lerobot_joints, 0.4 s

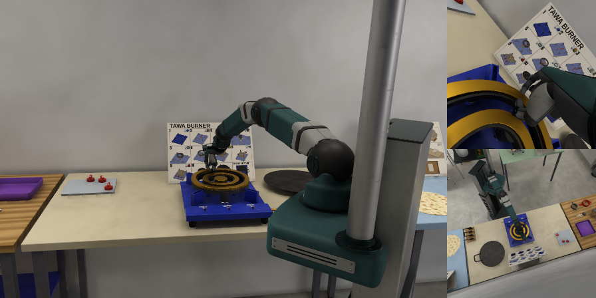R joints 35 72 46 23 0, 709 -439 919, 2 -1 -100, 82 -58 2, 5, tips 17 32 107, 19 60 109, 6 45 62. Torso joints 708. Base. Camera -198 922 1464, 51 -82 -26, -85 -53 3
{"j1.pos": 35.2, "j2.pos": 72.3, "j3.pos": 45.9, "j4.pos": 23.4, "j5.pos": 0.2, "grip.pos": 5, "thumb_x.pos": 17.0, "thumb_y.pos": 32.5, "thumb_z.pos": 107.3, "index_x.pos": 19.1, "index_y.pos": 59.9, "index_z.pos": 109.3, "middle_x.pos": 6.3, "middle_y.pos": 44.7, "middle_z.pos": 62.3, "t1.pos": 708.1, "forward.pos": 0.0, "left.pos": 0.0, "turn_left.pos": 0.0}

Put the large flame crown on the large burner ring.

{"j1.pos": 35.3, "j2.pos": 72.4, "j3.pos": 45.8, "j4.pos": 23.5, "j5.pos": 0.2, "grip.pos": 14, "thumb_x.pos": 16.4, "thumb_y.pos": 24.5, "thumb_z.pos": 107.5, "index_x.pos": 18.3, "index_y.pos": 67.9, "index_z.pos": 108.7, "middle_x.pos": 6.3, "middle_y.pos": 44.2, "middle_z.pos": 63.8, "t1.pos": 708.2, "forward.pos": 0.1, "left.pos": 0.0, "turn_left.pos": 0.0}
